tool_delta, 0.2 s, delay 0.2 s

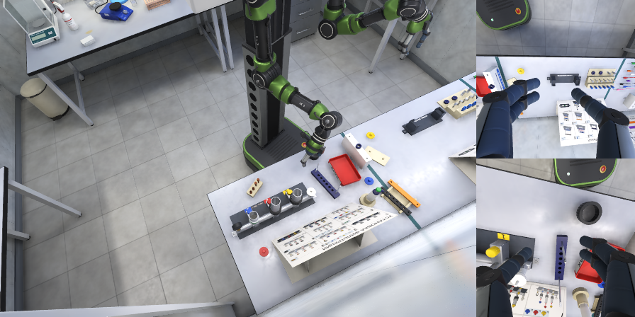R 228 1086 579, 0 100 -1, 76 0 65, 74, tips 0 -46 146, 12 45 147, -12 45 147. L 676 832 966, 17 98 -11, 92 -12 36, 48, tips 0 33 145, 12 -32 147, -12 -32 146. Base. Camera 1218, -9 87 48, 99 10 0

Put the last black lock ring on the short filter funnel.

R536579555500501480501t500500500i500500500m500500500 L500500500500500500501t500500500i500500500m500499500 B500500500
